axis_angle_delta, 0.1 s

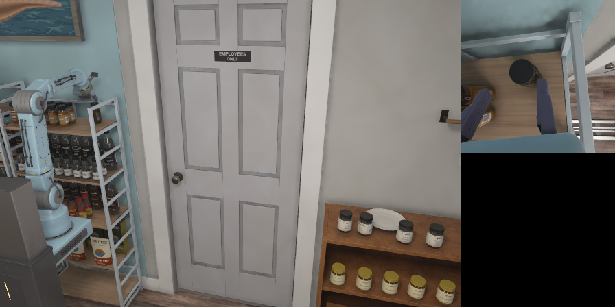R 547 35 515, 71 8 -70, 12 -99 1, 66. Base. Camera -1079 -1155 968, 89 25 -38, 27 -96 -1

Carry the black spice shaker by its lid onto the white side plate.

position: 0.2 0.1 -0.1; rotation: 0.85 -0.34 0.39 0.1
